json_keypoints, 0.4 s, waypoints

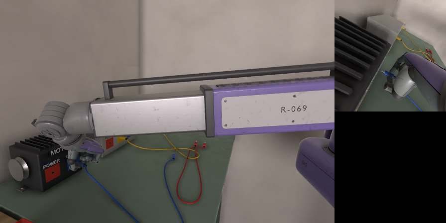R 762 -66 35, 23 -6 -97, -28 -96 0, 0, tips 18 36 104, 19 58 104, 7 32 70, -8 29 64, -17 31 56. Base. Camera 423 432 348, 14 -96 -22, -99 -15 3
{"arm": {"points": [733.9, -57.9, 151.2, 764.8, -56.0, 34.9, 759.2, -75.2, 34.8], "thumb": [17.7, 36.4, 104.1], "index": [18.9, 58.1, 104.0], "middle": [6.6, 32.5, 69.6], "ring": [-7.6, 29.0, 63.8], "little": [-16.9, 31.2, 56.3]}, "base": [0.0, 0.0, 0.000]}

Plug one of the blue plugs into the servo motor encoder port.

{"arm": {"points": [741.7, -60.4, 152.2, 772.6, -58.3, 35.8, 767.0, -77.9, 35.8], "thumb": [17.9, 41.4, 100.3], "index": [20.1, 52.2, 101.0], "middle": [6.6, 32.6, 69.4], "ring": [-8.1, 29.4, 62.3], "little": [-16.2, 31.2, 56.3]}, "base": [-0.1, -0.1, 0.000]}
